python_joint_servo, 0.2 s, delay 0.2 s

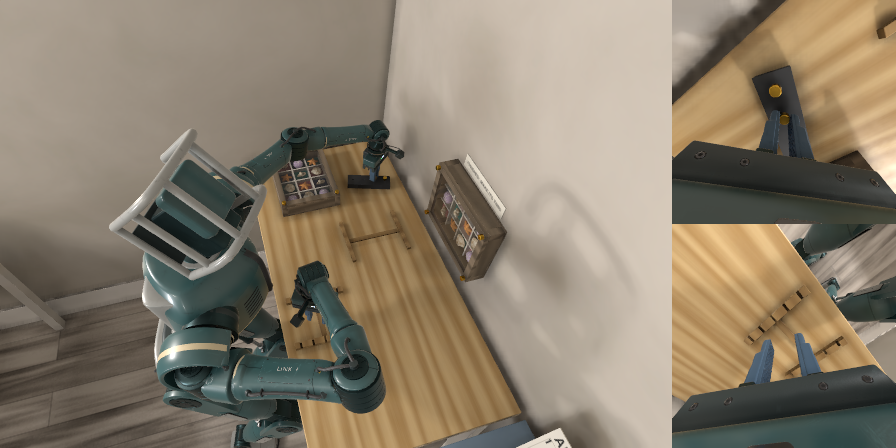R joints 106 16 -106 128 -85 72 38, 272 -20 122, 2 -1 -100, -95 31 -2, 31. L joints 75 58 -83 42 -91 81 -52, 507 579 43, 0 -1 -100, -59 -81 0, 14. Torso joints 349. Base. Camera 284 -539 1180, 4 62 -78, 100 -7 0
right.servo_j([1.851, 0.272, -1.849, 2.234, -1.490, 1.263, 0.662])
right.gripper.move(0.031)
left.servo_j([1.311, 1.008, -1.440, 0.739, -1.591, 1.406, -0.907])
left.gripper.move(0.014)
torso.move(0.349)
base.move(0.000, 0.000, 0.000)

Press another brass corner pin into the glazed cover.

right.servo_j([1.852, 0.273, -1.849, 2.236, -1.491, 1.263, 0.663])
left.servo_j([1.334, 1.022, -1.439, 0.763, -1.598, 1.430, -0.896])
left.gripper.move(0.000)
